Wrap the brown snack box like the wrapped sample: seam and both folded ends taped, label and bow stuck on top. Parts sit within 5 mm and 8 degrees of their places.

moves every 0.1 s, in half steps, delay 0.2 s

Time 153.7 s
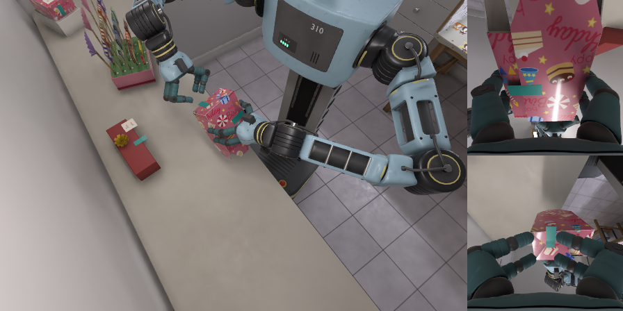C564 R476645368540584463569498572028t519478609i519522609m481521609r481479609e447620461 L499658357436550559432500426111t519561631i519433630m481434631r481561631e608630305

R507506506 Li498535506m498538506r499468503
R509510498 Li498535506m498538505r499468503
R512516495 Li498535506m498538505r499468503
R512518493 Li498536506m498538506r499468503
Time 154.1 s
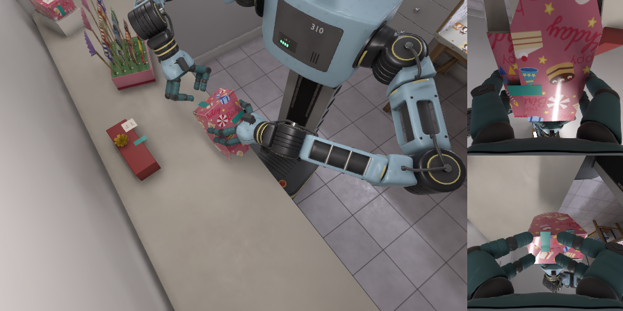C564 R476646370541584465569497572028t519478609i519522609m481522609r481478609e448621463 L499658357436550559432500426111t519561630i519433630m481434631r481561631e608630305

R512516495 Li498536506m498538506r499468503
Re499496496 Li498535506m498538506r499468503
R504504499 Li498535506m498538505r499468503
Li498535506m498538505r499468503
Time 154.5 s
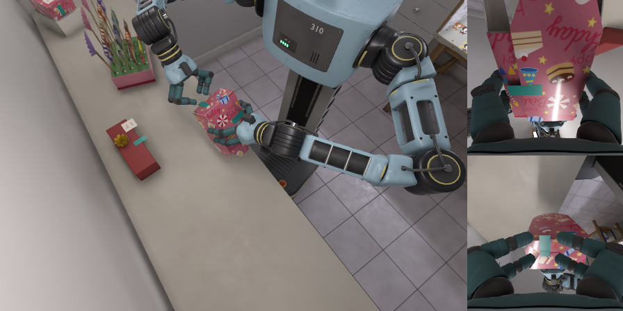C564 R478649369541584465569497572028t519478609i519522609m481522609r481478609e448622463 L499658357436550559432500426111t519561630i519433630m481434631r481561631e608630305

Li498535506m498538506r499468503
Li498535506m498538506r499468503
R502500501 Li498535506m498538506r499468503
R504508499 Li498535506m498538505r499468503
R507516496499500502500 Li498535506m498538505r499468503
R510520495 Li498535506m498538506r499468503
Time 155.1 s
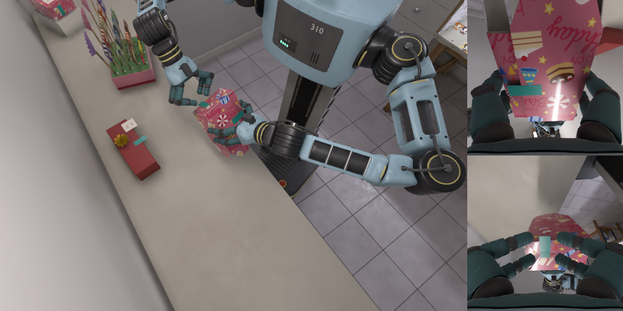C564 R478649369541584465569497572028t519478609i519522609m481522609r481478609e448621463 L499658357436550559432500426111t519561630i519433630m481434631r481561631e608630305

R510516495 Li498535506m498538506r499468503
R510514495 Li498535506m498538506r499468503
R507512496 Li498535506m498538505r499468503
Li498535506m498538505r499468503
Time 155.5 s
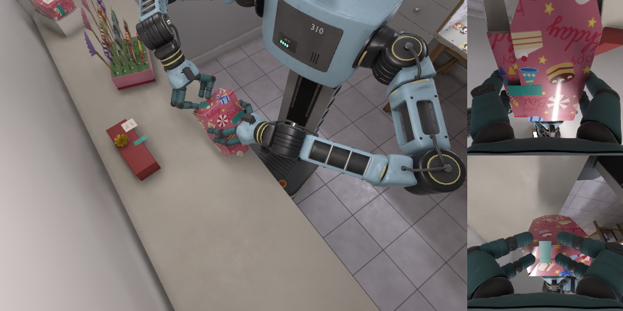C564 R479652368540584465569497572028t519478609i519522609m481522609r481478609e448622462 L499658357436550559432500426111t519561630i519433630m481434631r481561631e608630305

Li499535506m498538505r499468503
Rr500500501 Li499535506m499538505r499468503
Rm500501501 Li499535506m499538505r499468503
Li499535506m499538505r499468503
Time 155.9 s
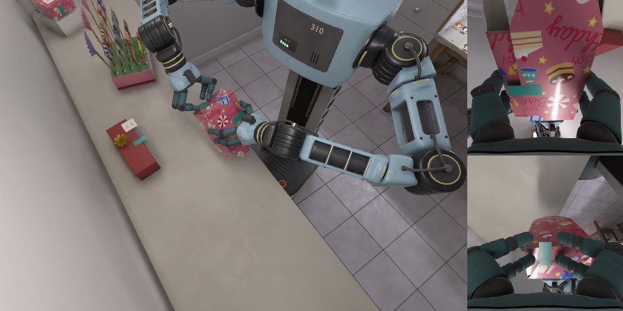C564 R479653368540584464569497572028t519478609i519522609m481522608r481478609e448622462 L499658357437551558433501426111t519561630i519433630m481434631r481561631e608630305

Li499535506m499538505r499468503
R506502502t500505500i500495500m500496501r500504501 Li499535506m499538505r499468503
Li499535506m499538505r499468503
Rr500505500 Li499535506m499538505r499468503
Rt500504500i500495500m500496500r500505500 Li499535506m499538505r499468503
Rt500501500i500499500m500499500r500501500 Li499535506m499538505r499468503
Rt500502499i500497498m500497499r500503499 Li499535506m499537505r499468503
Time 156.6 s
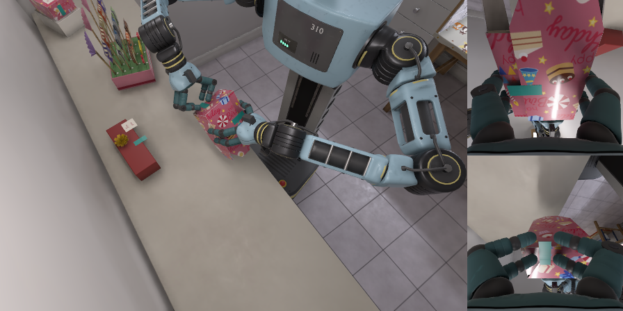C564 R480654368540584464569497572020t519482609i519518609m481519608r481481609e448622462 L499658357437551558433501426111t519561630i519433630m481434631r481561631e608630305

Rt500502499i500496498m500496499r500503499 Li499535506m499537505r499468503
Rm500496499r500503499 Li499535506m499537505r499468503
Rt500502499 Li499535506m499538505r499468503
Rt500502500m500498500r500502500 Li499535506m499538505r499468503
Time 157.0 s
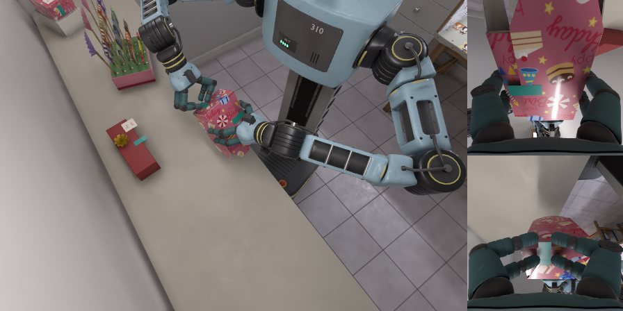C564 R480654368540584464569497572013t519485608i519514607m481515607r481485607e448622462 L499658357437551558433501426111t519561630i519433630m481434631r481561631e608630305

Ri500499500 Li499535506m499538505r499468503
Ri500498500m500499500r500502500 Li499535506m499538505r499468503
Rt500501500m500498500 Li499535506m499537505r499468503
Rt500502499r500502500 Li499535506m499538505r499468503
Ri500499499 Li499535506m499538505r499468503
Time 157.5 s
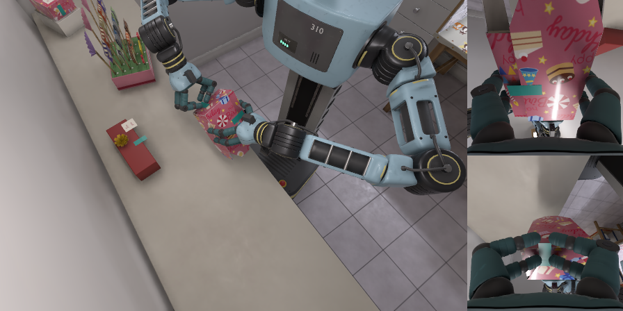C564 R480654368540584464569497572009t519487608i519512607m481513606r481488607e448622462 L499658357437551558433501426111t519561630i519433630m481434631r481561631e608630305

Rt500501500i500499500m500498500r500502500 Li499535506m499537505r499468503
Rt500501500 Li499535506m499537505r499468503
Ri500499500 Lt500476504i499535506m499537505r499468503
Ri500499500r500503500 Li499535506m499537505r499468503
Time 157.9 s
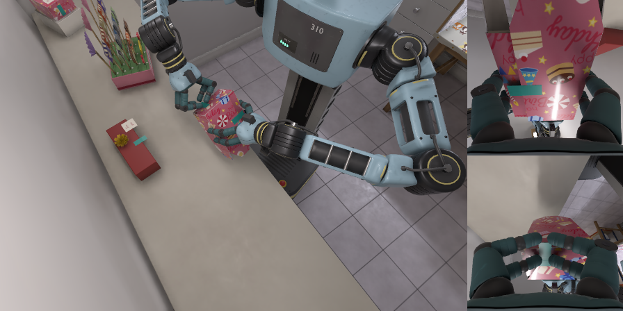C564 R480654368540584464569497572006t519489607i519510607m481512607r481488607e448622462 L499658357437551558433501426111t519561630i519433630m481434631r481561631e608630305

hold
hold
Rt500501500i500499500m500498500
Rr500501500
Ri500499500
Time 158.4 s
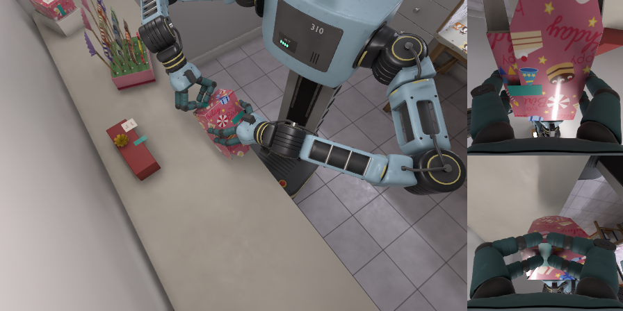C564 R480654368540584464569497572003t519490607i519509607m481510606r481491606e448622462 L499658357437551558433501426111t520561630i519433630m481434631r481561631e608630305

Rt500501500i500499500m500499500
Ri500499500m500499501r500501501
Ri500499500
Rt500501500i500499500m500499501
Ri500499500
Rt500501500i500499500r500501500
Rt500501500i500499500m500499500
Ri500499500
Rt500501500i500499500
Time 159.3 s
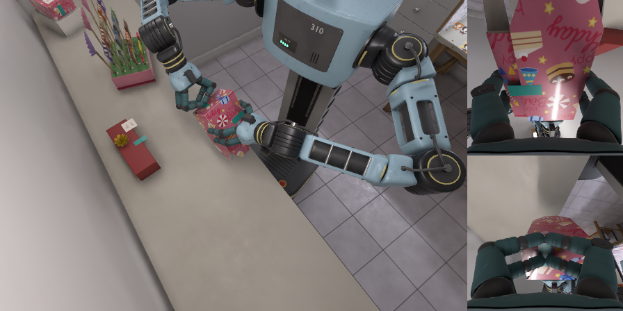C564 R480654368540584464569497572000t519492607i519507607m481507606r481493606e448622462 L499658357437551558433501426112t520561630i519433630m481434631r481561631e608630305

Rm500499501
Rt500501500i500499500r500501501
hold
Rt500501500i500498500
Rm500499500r500501500
Rt500501500
Ri500500501m500500501r500500501
R502500501
R502498501t500501500
R499496502i500499499
R499492504i500499499
R498492506m500499501r500501501
R498490506
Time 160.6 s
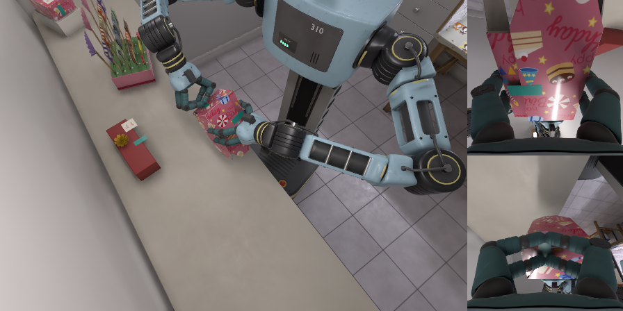C564 R480653368540584464569497572000t519493608i519507608m481507607r481493607e448622462 L499658357436551558433501426111t520561630i519433630m481434631r481561631e608630305

R498490506m500499500r500501500
R499492504
hold
hold
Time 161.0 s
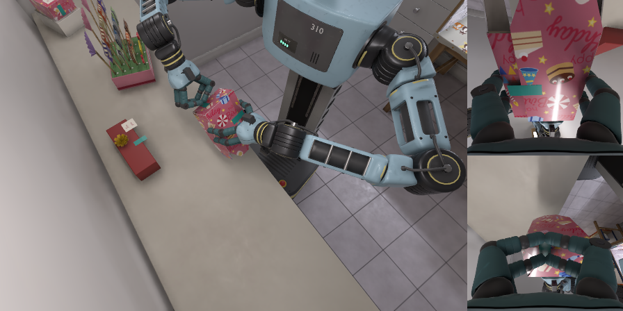C564 R479652368540584465569497572000t519493608i519506608m481507608r481493608e448622462 L499658357436550559432500426111t520561630i519433630m481434631r481561631e608630305

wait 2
R499500504
R498502506t500497500i500503500m500503500r500497500
R496504507t500490501i500510501m500510501r500490501
R495504509t500486501i500515501m500514501r500485501
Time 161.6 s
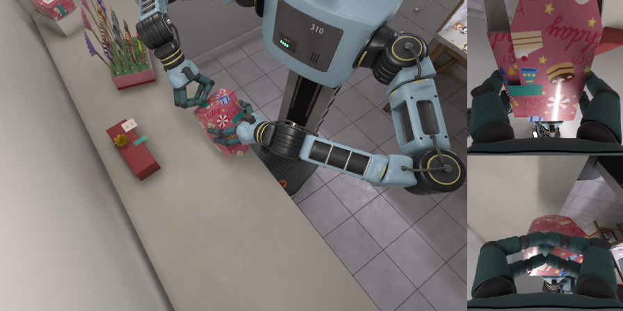C564 R479652369540584465569497572000t519493608i519507608m481507608r481493608e448622462 L499658357436550559432500426111t520561630i519433630m481434631r481561631e608630305

R495504509t500488501i500514501m500513501
R495504509t500493500i500509500
R495504509
R493506508
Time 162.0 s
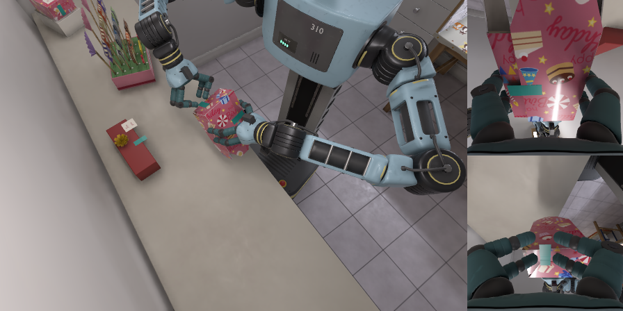C564 R477653370540584464569497572025t519479610i519520609m481520609r481480609e448622464 L499658357436550559432500426111t520561630i519433630m481434631r481561631e608630305

R493508508
R493508508
R495508509
R495508509
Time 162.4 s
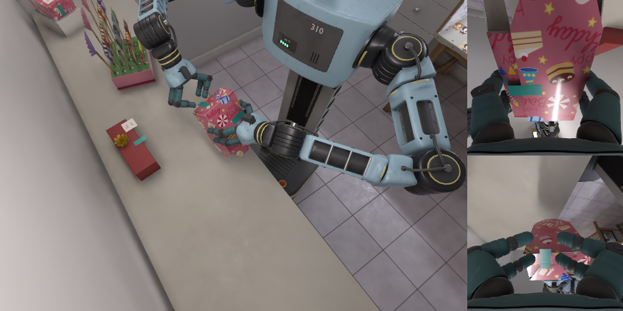C564 R476654371540584464569497572029t519478609i519523609m481523610r481478609e448622465 L499658357436550559432500426111t520561630i519433630m481434631r481561631e608630305

hold
hold
R501500502
hold
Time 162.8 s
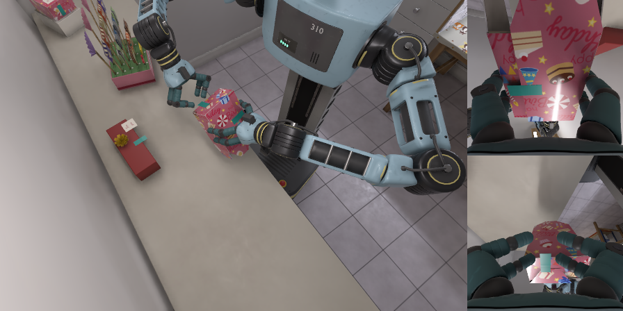C564 R475655372540584464569497572029t519478609i519523609m481523610r481478609e449622467 L499658357436550559432500426111t520561630i519433630m481434631r481561631e608630305

hold
R504504499
R507508498
R510512495
R510512495m500499500r500501500
R510506495t500502499i500497499m500496498r500503498
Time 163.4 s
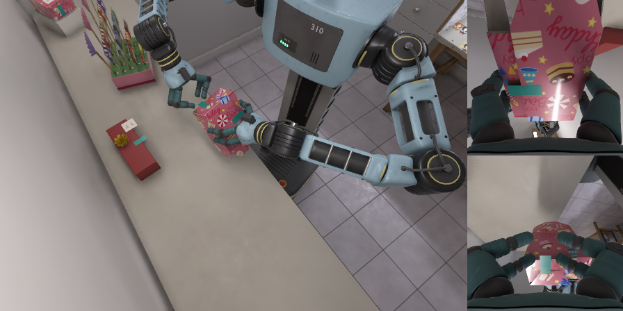C564 R475656372540584465569497572029t519478609i519523609m481523610r481478609e449622467 L499658357436550559432500426111t520561630i519433630m481434631r481561631e608630305

R510500495t500502500i500497500m500497500r500502500
Rt500502499i500497499m500497499r500503499
Rt500500501i500500501m500500501r500500501
Rt500501500i500500501
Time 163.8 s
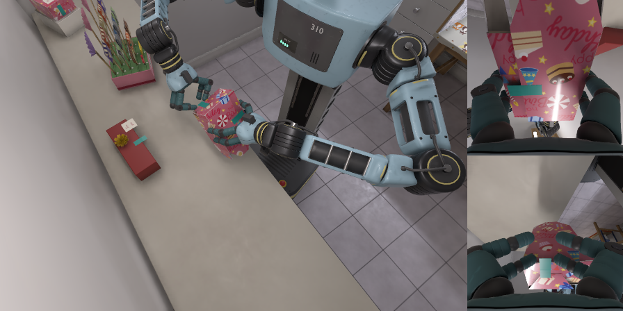C564 R477657371540584465569497572025t519479609i519521609m481520609r481480609e448623466 L499658357436550559432500426111t520561630i519433630m481434631r481561631e608630305

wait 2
R502498501498496501500
R500496500497494503500
R500496500497494503500 Lt499475504
hold
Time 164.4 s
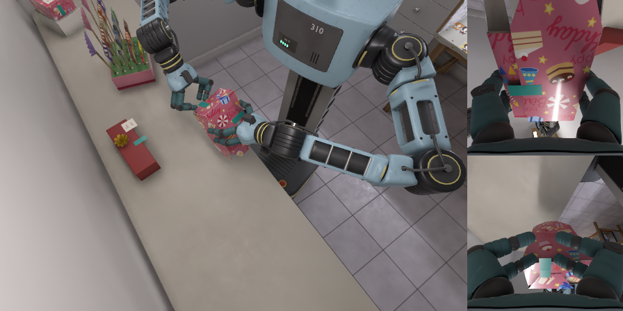C564 R477657371540584464569498572024t519480609i519520609m481520609r481480609e448623465 L499658357436550559433500426111t520561630i519433630m481434631r481561631e608630305

hold
hold
Rt500505501i500495500m500495500r500505500
Rt500505501
Rt500505500i500495500m500494500r500505500
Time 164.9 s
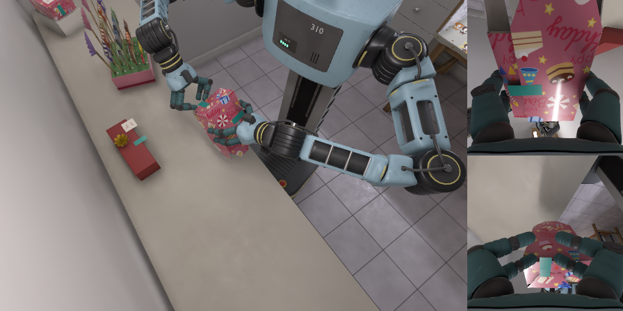C564 R476657370540584464567499574024t519480609i519520609m481520610r481480609e448623465 L499658357436550559433500426111t519561631i519433630m481434631r481561631e608630305

Rt500502498i500497498m500497498r500503498
Rt500502498i500497498m500497498r500503498
Rt500501500i500499500m500498499r500502500
Rt500500501m500497500
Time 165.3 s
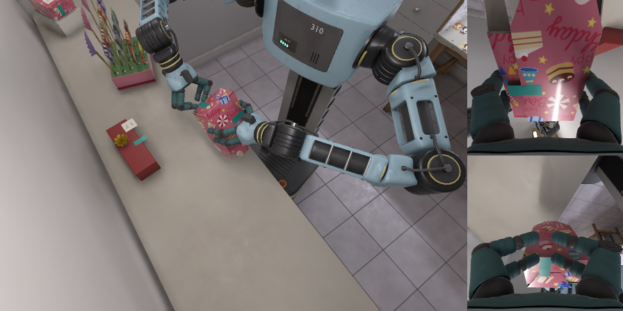C564 R476657370540584464567499574013t519486609i519515609m481516609r481484609e448623465 L499658357436550559433501426111t519561631i519433630m481434631r481561631e608630305

Ri500500501r500502500
hold
Rm500497499
Rr500503499
Rm500496498
R501496502
R501496504r500503499
R503496505m500496498
R505496506
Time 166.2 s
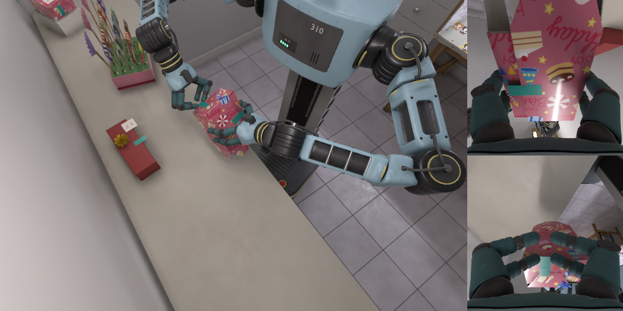C564 R476657370540584464567499574012t519486609i519514609m481515610r481485610e448623465 L499658357436550558433501426111t519561631i519433630m481434631r481561631e608630305

R505498506r500502499
R505498506
Rm500501500
Rm500502501
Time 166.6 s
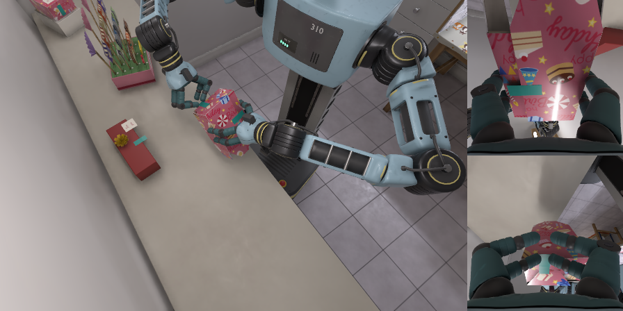C564 R476656371540584464567499574012t519486609i519514609m481512608r481487609e448623466 L499658357437550559432501426111t519561631i519433630m481434631r481561631e608630305

hold
Rm500502501
Rr500500499
Rt500498500i500501500m500502500r500498500
R499494502502504499500m500502500
R497490503503506497500t500496500i500504500m500504500r500495501
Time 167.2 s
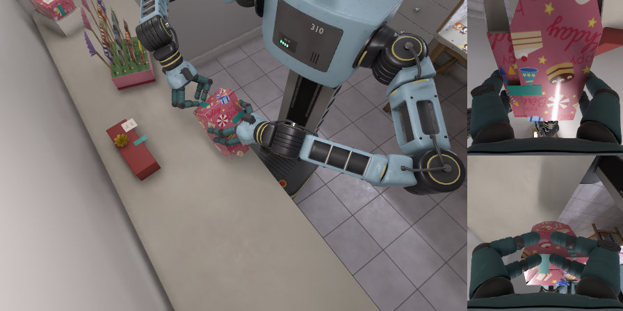C564 R477656371540584464567499574012t519486609i519514609m481514609r481487608e448623466 L499658357437550559432500426111t519561631i519433630m481434631r481561631e608630305

R501484498503506497500r500495501
R509480492m500503500r500494501
R515480486r500495500
R520482481i500501500
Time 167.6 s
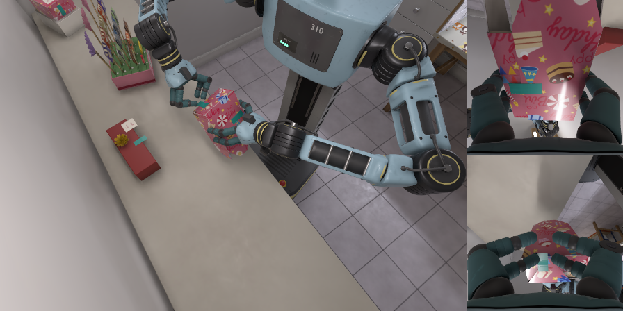C564 R476654371540584464569497572019t519482609i519517609m481517609r481483609e448622466 L499658357436550558433500426111t519561631i519433630m481434631r481561631e608630305

R520494483r500496501
R517504486r500496503
R513510491r500498502
R507512496r500501501
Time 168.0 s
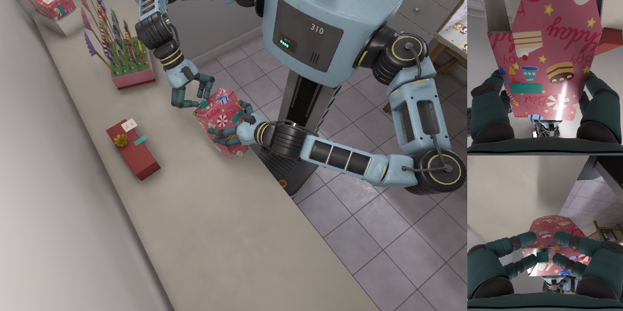C564 R479652369541584465569497572020t519482609i519518609m481518609r481480608e448622463 L499658357436550558433501426111t519561631i519433630m481434631r481561631e608630305

R509512497r500502500
R509512497r500502501
R509510497r500502501
hold
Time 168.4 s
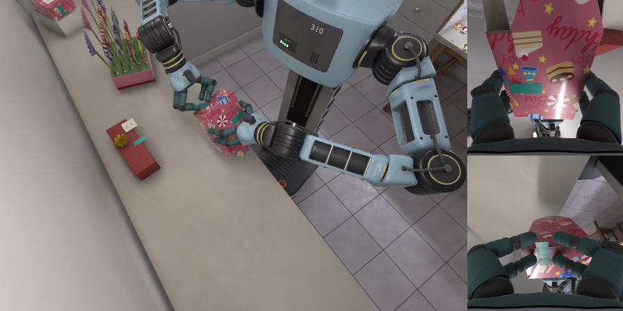C564 R479654368541584464569497572020t519482609i519519609m481518608r481480608e448623462 L499658357437551558433501426112t519561631i519433630m481434631r481561631e608630305

Rm500501502
hold
Rr500500502
Rm500502503
Rr500500503
hold
R506506500499498502500m500502503
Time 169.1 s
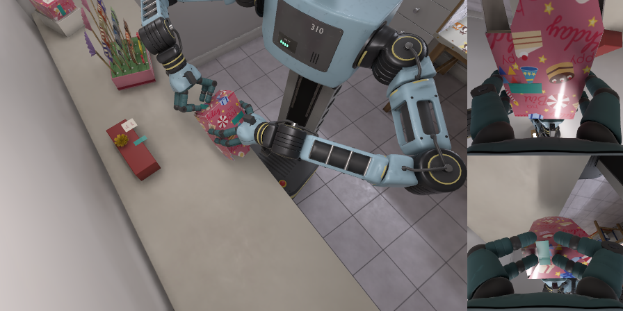C564 R480654367541584464569497572020t519482609i519519609m481518608r481482608e448623461 L499658357437551558433501426111t519561631i519433630m481434631r481561631e608630305

R505506497499496504500
R506508495499494504500m500502503r500499503
hold
Rt500505500i500495500m500496501r500505501
Rr500505500
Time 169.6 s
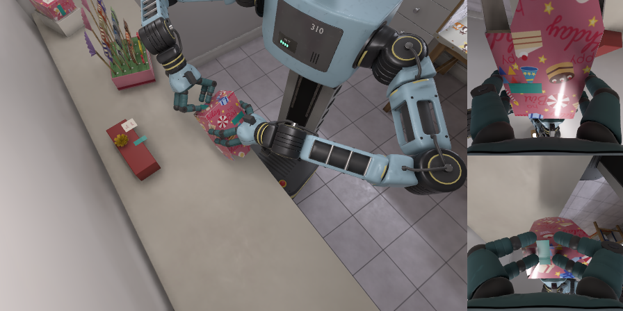C564 R479654367540584464568499573020t519482609i519519609m481518608r481483609e448623461 L499658357437552558433501426112t519561631i519433630m481434631r481561631e608630305

Rt500505500i500495500m500496501
Rt500505500i500495500m500496501r500504501
Rt500505500i500495500m500496501r500499501
Rt500505500i500495500
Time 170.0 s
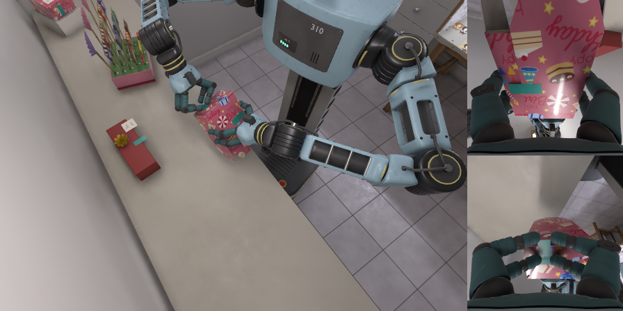C564 R480655367540584464567499574011t519487609i519514609m481514608r481487608e448623461 L499658357437552558433501426112t519561631i519433630m481434631r481561631e608630305

Rt500505500i500495500m500501501
Rt500505500i500495500
Ri500495500
Rt500501498i500498498m500498500r500502500
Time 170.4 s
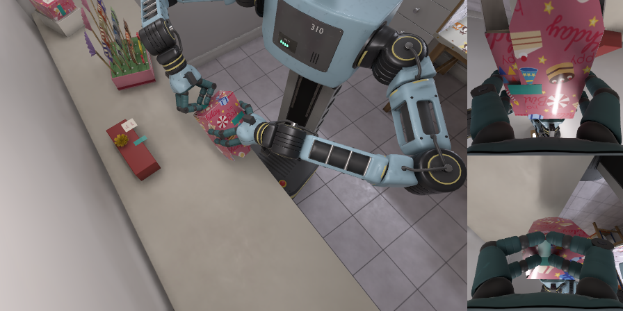C564 R480655367540584464567499574000t519493609i519508609m481512607r481487607e448623461 L499658357437552558433501426111t519561631i519433630m481434631r481561631e608630305

Rt500500498i500499498m500498501r500501501
Rt500501498i500498498m500497501r500502501
hold
Ri500498499
hold
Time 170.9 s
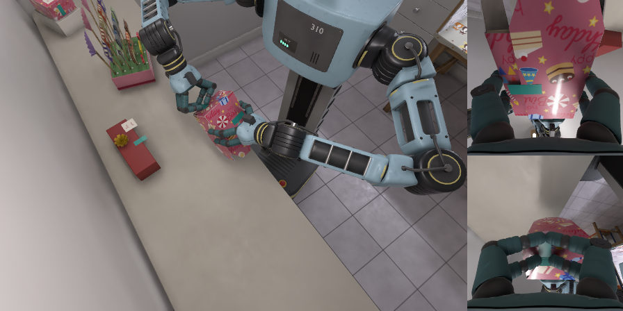C564 R480655367540584464567499574000t519494608i519507609m481512607r481487607e448623461 L499658357437552558433501426111t519561631i519433630m481434631r481561631e608630305

hold
R504502501
R501498502
R501494504
R499492504
R498492506
R498490506
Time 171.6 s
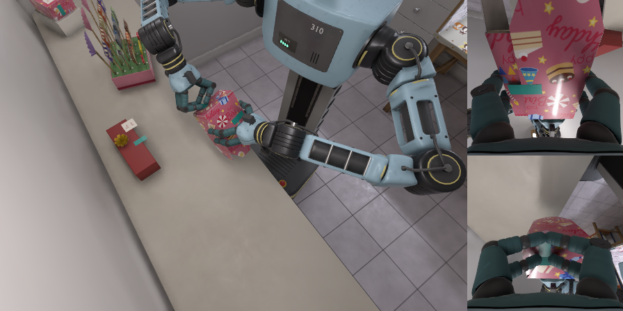C564 R479654367540584464567499574000t519494608i519507609m481512608r481488608e448623461 L499658357437551558433501426111t519561631i519433630m481434631r481561631e608630305

R496490507
R496488507r500502499
hold
hold
